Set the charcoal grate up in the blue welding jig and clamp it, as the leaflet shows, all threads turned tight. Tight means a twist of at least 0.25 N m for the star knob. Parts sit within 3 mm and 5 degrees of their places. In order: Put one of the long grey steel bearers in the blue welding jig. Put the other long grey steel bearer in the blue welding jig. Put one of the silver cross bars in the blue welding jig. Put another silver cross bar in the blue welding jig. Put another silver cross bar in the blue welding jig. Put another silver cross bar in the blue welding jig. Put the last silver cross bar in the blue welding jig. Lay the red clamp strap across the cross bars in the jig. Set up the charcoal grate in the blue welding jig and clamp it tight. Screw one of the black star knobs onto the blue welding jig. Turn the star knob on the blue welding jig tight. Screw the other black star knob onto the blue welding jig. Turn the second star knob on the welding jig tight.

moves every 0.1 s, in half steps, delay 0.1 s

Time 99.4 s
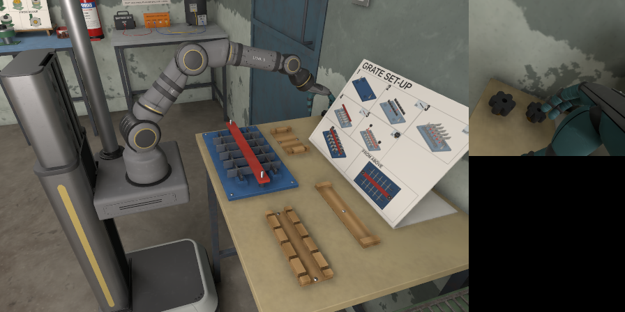C536 R583624497516597517598486488056t512505605i520574605m505574606e475571468

R548522554515500484500
R530514533509500490500
hold
R504500501
R500498500501500499500
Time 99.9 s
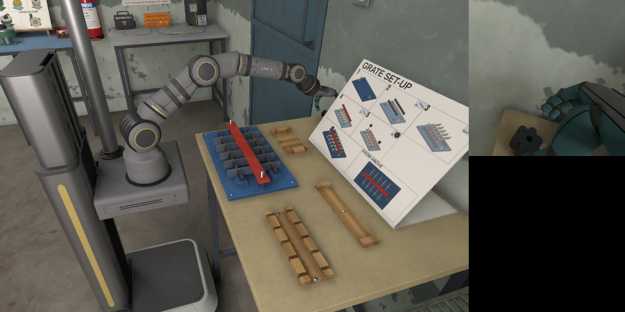C536 R593629508525593526597478487056t512505605i520574605m505574606e482581472

R500498500
R500500500
R503514500
R504530504
R504540504
R503538503
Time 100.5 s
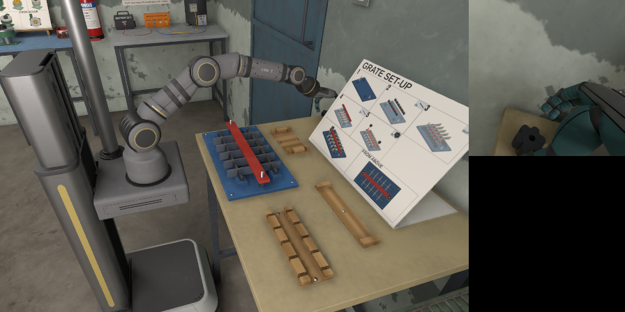C536 R593631509526593527596477486056t512505605i520574605m505574606e482582473

R501524499
R499512499
hold
hold
hold
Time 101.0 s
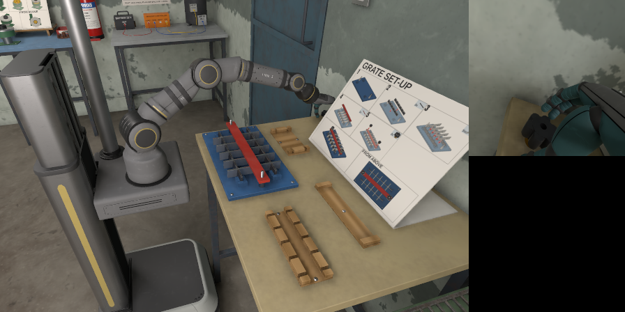C536 R594636509526593527596477486056t512505605i520574605m505574606e483583474

R501500499t500503500i500498500m500497500
Rt500506500i500495500m500495500
hold
Rt500505500i500495500m500495500
Rt500504500i500495500m500495500
Rt500504500i500495500m500494500
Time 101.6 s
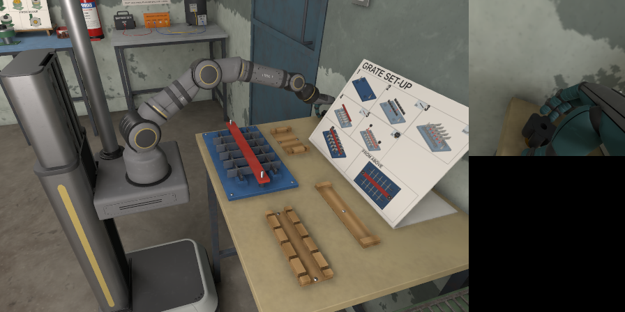C536 R594636509526593527596477486045t512511605i520568605m505568606e483584474

Rt500504500i500495500m500494500
Rt500504500i500495500m500494500
Rt500504500i500495500m500494500
Rt500499500i500494500m500499500
Rt501507499i499497499m500496498
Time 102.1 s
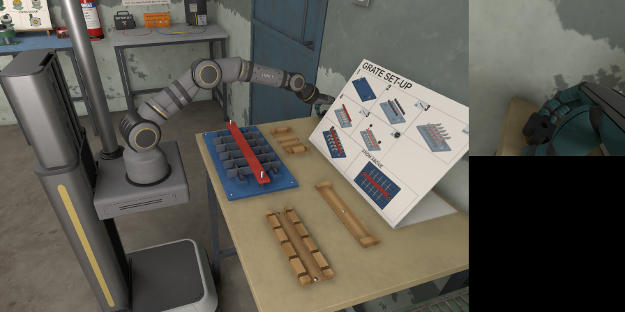C536 R594636509526593527596477486035t512514605i520562606m505561606e483584474

Rt501516497i499495498m500493497
R499486499t502520496i499494498m500492497
R499470499t501515497i499495499m500494498
R500448500t501515497i499493499m500492498
R501432499i499492499
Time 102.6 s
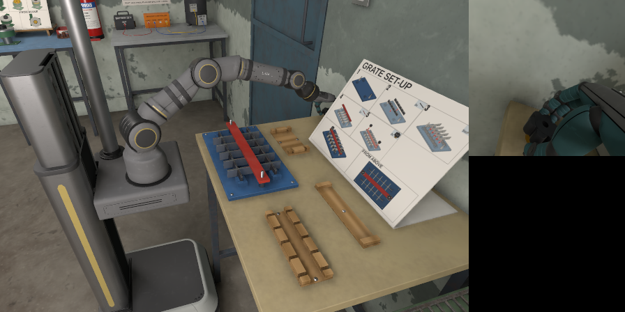C536 R594633509526593527596477486032t513517604i520561605m505560605e483583474

R500422497
R496420496500498500500
R481424491500488500500t500515496
R464430483500478500500t500516496i499491498m500491497
R445452477501466501500
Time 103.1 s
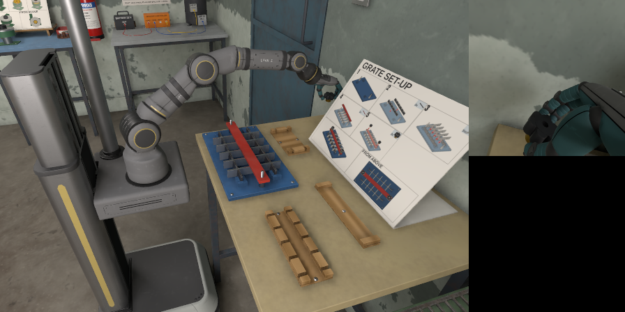C536 R592617509525593528597477490031t513517604i520561605m505560605e481579471

R434474475501460501500t501518496i499490498m500490497
R427492474500456500500t501519496
R424498474500456500500i498490498
R425498472500454500500t501516496i498490498m500489497
R427498474500454503500
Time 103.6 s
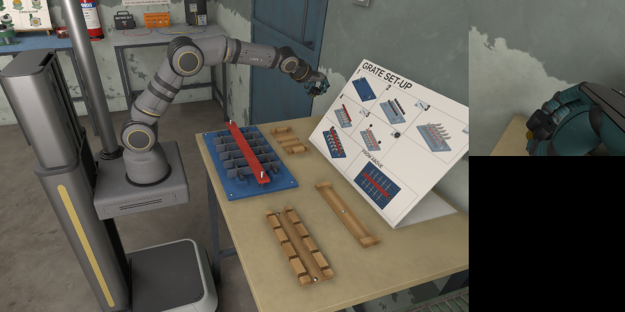C536 R576612503516593534595476521024t513521603i521558605m505558605e472565455

R427498474500454503500
R427500474500454503500
R427500474501454501500
R427500474501454501500
R427500474501454501500
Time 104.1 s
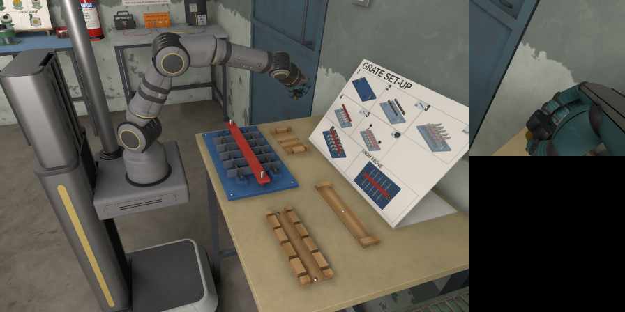C536 R559612498503593537582477553024t513521604i520558605m505557605e465560442

R427500474501454501500
R427500474500454503500
R427500474500456503500
R428500472500456503500
R428500475501454501500
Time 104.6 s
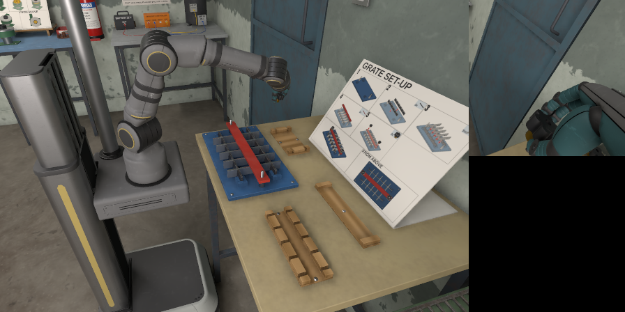C536 R541612492490593535559477577024t513521604i520558605m505557605e459558437

R428500475501454501500
R428500475500454503500
R427500474500454503500
R427500474500454503500
R427500474500454503500
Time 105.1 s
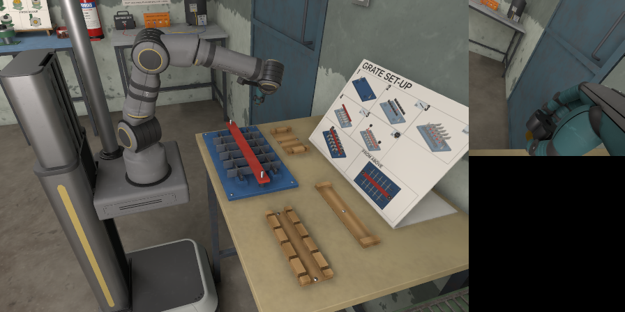C536 R524612486478593530528477593024t513521604i520557605m505557605e455556436

R425500475499456501500
R425506475499456501500
R427516477500458503500
R438534479500466503500
R455544484500478503500
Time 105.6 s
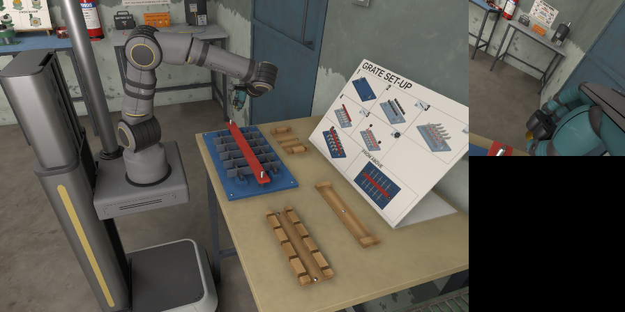C536 R507614481470593521496477597024t513521604i520557605m505557605e451555438

R474536490
hold
R499504499
hold
hold
R500500500506500497500
